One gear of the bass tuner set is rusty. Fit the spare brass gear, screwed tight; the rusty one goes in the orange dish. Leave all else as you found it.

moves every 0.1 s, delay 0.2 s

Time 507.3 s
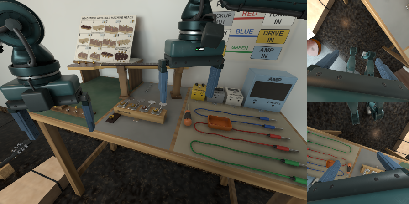C529 R521537322500600500403500477110e590495295 L449553308499600499597501523110e390511264

hold
B502502497
B508506488
B516512477
B524518465
B532523454
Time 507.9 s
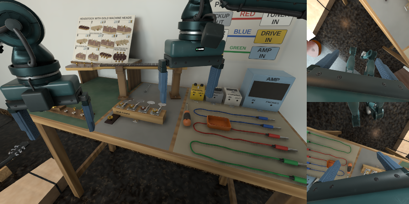C529 R521537322500600500403500477110e590495295 L449553308499600499597501523110e390511264

B538527445
B543531438
B546533434
B549534431
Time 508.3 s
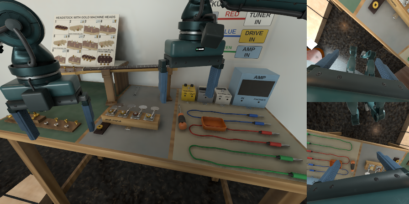C529 R522537322500600500403500477110e590495295 L449553308499600499597501523110e390511264

B549534430
B547533432
B544531437
B540528443
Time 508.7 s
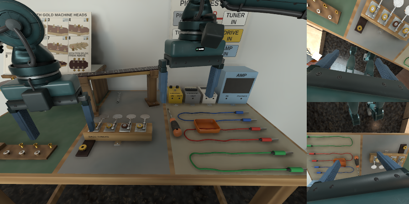C529 R522537322500600500403500477110e591495295 L449553308500600499597501523110e390511264

B534524451
B527520460
B519514471
B511508483
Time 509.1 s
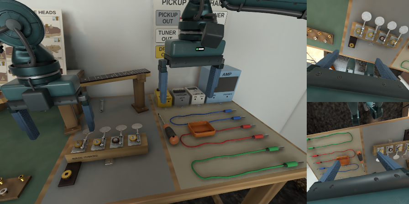C529 R522537322500600500403500477110e591495295 L449553308500600499597501523110e390511264

hold
hold
hold
hold
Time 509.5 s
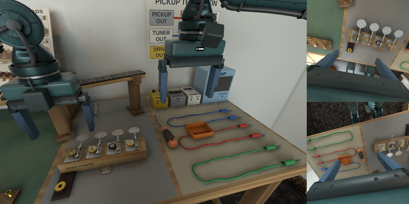C529 R522537322500600500403500477110e590495295 L449553308499600499597501523110e390511264

hold
R499506503500499500460
R498514507500499500460
R496527513500498500460
R495536518500498500460
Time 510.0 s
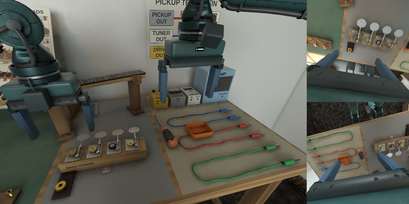C529 R521539323500600500403500477101e590496296 L449553308499600499597501523110e390511264

R494542521500497500466e494514515
R494544522500497500500e492514515
R493544523500497500500e491515516
R493543523500497500500e490516516
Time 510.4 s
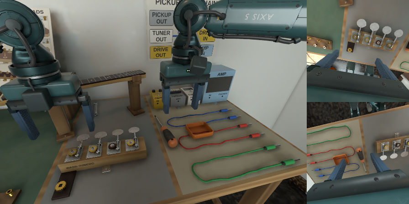C529 R519554330500600500404500473065e588502302 L449553308499600499597501523110e390511264

R493543524500497500500
R494538522501497501500
R495528517501498501500
R497519512
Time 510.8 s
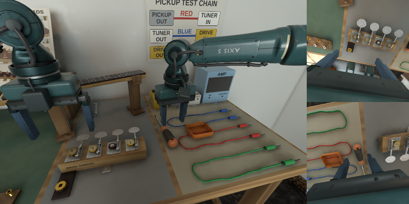C529 R516572340501600499405500469054e583509309 L449553308499600499597501523110e390511264

R498509506500499500500
R499503502
hold
R500500500
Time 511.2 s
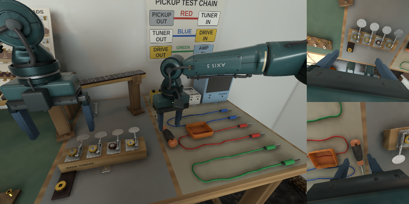C529 R515578344500600499405500467054e581512311 L449553308499600499597501523110e390511264

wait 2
R500507501
R499514501500501500500
R499522500
R499525500e498507504
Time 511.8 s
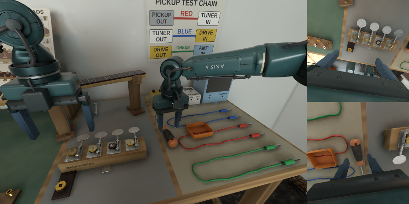C529 R515581345500600500405500468054e581513312 L449553308499600499597501523110e390511264

R500522500e498505503
R500515500
R500508500
hold
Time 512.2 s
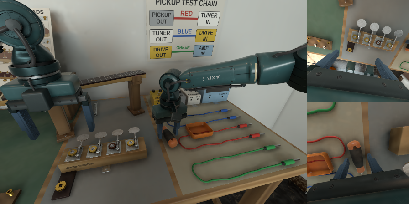C529 R515590345500600500405500468054e580516313 L449553308499600499597501523110e390511264

hold
R500499500501500500460
R500499500501500500460
R500500500500500500460
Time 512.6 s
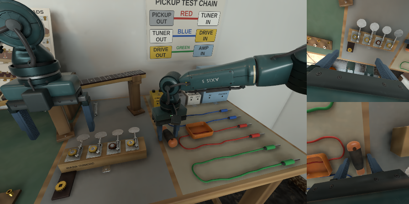C529 R515591345500600500405500468053e580516313 L449553308499600499597501523110e390511264

R500500500500500500460
R500500500500500500465
hold
hold
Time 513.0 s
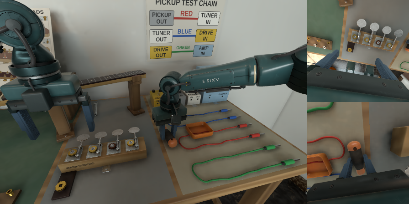C529 R515591345500600500405500468033e580516313 L449553308499600499597501523110e390511264

hold
R500496500
R500492500500501501500
R499484500499506503500
R498478499498512506500 L501499500500500499460
R496470498496520510500 L502497500501500497460
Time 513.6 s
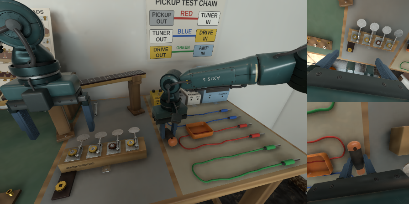C529 R515587344498600500404498471033e581515313 L449553308499600499597501523110e390511264

R494466495494525513500 L504494499502500493460
R490462491492528514500e517491488 L506488498503500489460
R486464486491528514500e514490488 L509482498503500486468
R482467482489528513500 L511476497503500484500
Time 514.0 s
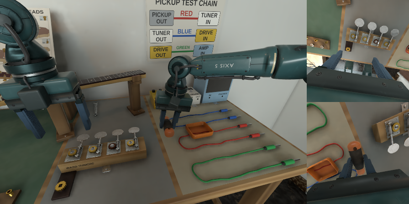C529 R512574342481598495402481504033e588513309 L451550308509600502597491523082e388512262

R480471478488528513500 L513472497504500483500
R478474475486527513500 L514469496504500483500
R475477472485526513500 L515469496504500483500
R474482471483525512500e507495492 L518473497504500484500
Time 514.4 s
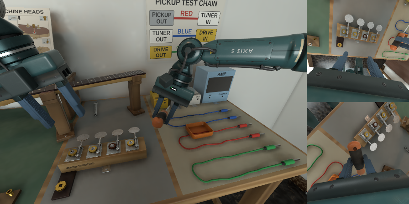C529 R504562334460591491417468546033e593510305 L456539306532595507592468522059e384514258

R474485470482524512500e506495493 L519479498504500484500e496502494
R474486470480524512500e506496494 L522487499504500483500
R475487470479523511500 L524495501504500484500
R477489472479522508500 L522504502503500487500
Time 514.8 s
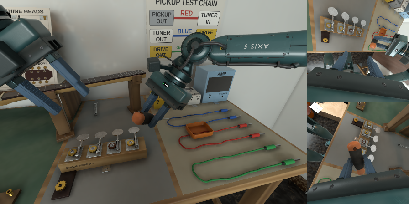C529 R493555321441580486445473579033e595508302 L464530305553584512582446519059e382515255

R480491475480521505500 L519508502502500490500
R486494482483517501500 L512509502501500494500
R491496489488512499500 L507507502
R496498496494506499500
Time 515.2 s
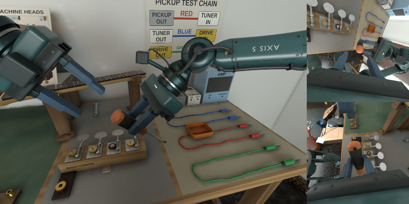C529 R485551311431571484472494596033e595505300 L472533306564575515573434517059e381520256

R499499498498502500500
hold
L500500500
hold
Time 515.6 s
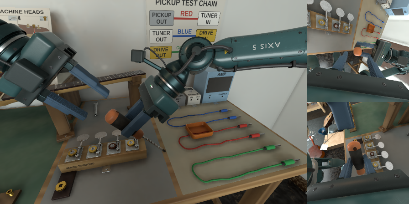C529 R484551310431571484477500597033e594504300 L472533307564575515573434517059e381520256

hold
L507507500
L514515501
R500500500 L521524503
L524527505
L521524504
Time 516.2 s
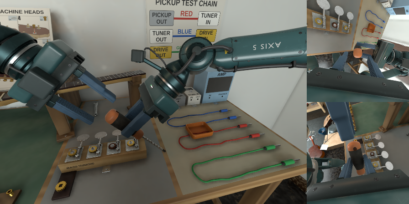C529 R484551310431571484477500597033e594504300 L477539307564575515573434517059e382521259

L514516503e506500508
L506507501e502499502
Le501498500
hold
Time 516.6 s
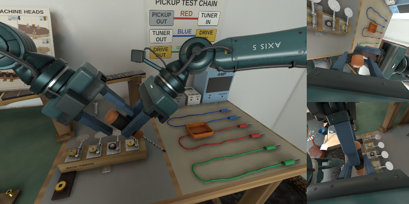C529 R484551310431571484477500597033e594504300 L483546309564575515573434518059e385521263

L500500500500501500460
L500500500500501500460
L500500500500500500460
L500500500500500500460
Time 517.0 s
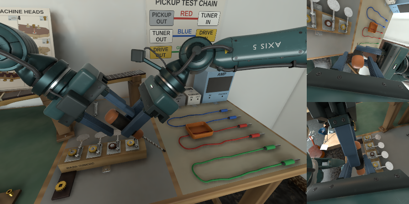C529 R484551310431571484477500597033e594504300 L483546309564575515573434517049e385521263

L500500500500500500460
hold
hold
hold
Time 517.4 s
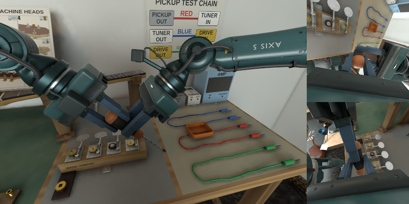C529 R484550310431571484477500597033e594504300 L483546309564575515573434517029e385521263

hold
hold
R499500500500500500521
hold
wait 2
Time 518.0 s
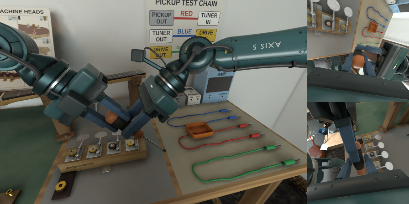C529 R484550310431571484477500597048e594504300 L484546309564575515573434517029e385521263

hold
hold
R503498500
R507494501
R512489503 L500496501500500502500
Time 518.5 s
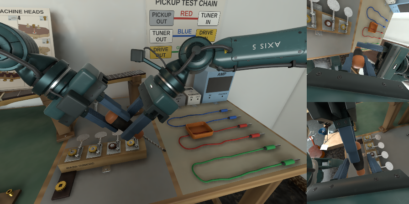C529 R484550310431571484477500597054e594504300 L484546309564575515573434517029e385521263

R516483504e512499490 L500490503500501507500
R516486506 L499483507499503514500
R511495509499500502500 L497477511498504521500
R503509514499500505500 L492473514497505524500
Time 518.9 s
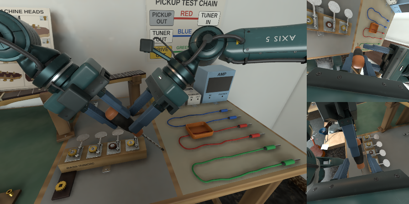C529 R490545311431570484477500597054e599504296 L483543310556582513580442516029e389516266

R495521517498500507500 L485472517497505525500
R489531518498500508500 L479477517497506525500
R485535518498500509500 L477484518496506525500
R485536518498500509500 L479494516496505523500
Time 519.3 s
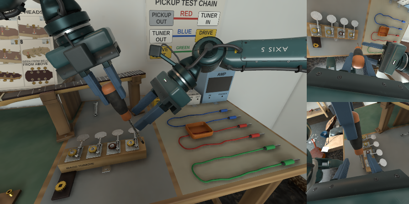C529 R489552318425564482477500597054e600512301 L478532316526596505596474511029e405504272

R485533517498500509500 L482506513497504518500
R487528514499501508500 L485513508498503512500e510498503
R491518509499501506500 L490513505
R496510505499501504500 L495509502
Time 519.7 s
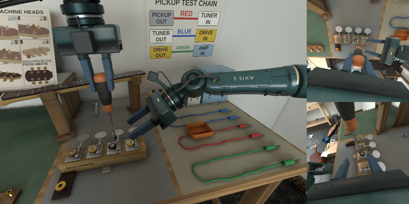C529 R482566325418553480477500597054e597525308 L470532321500600500600500505029e415500276

R498504502500500502500 L497505500
L499502500
hold
hold
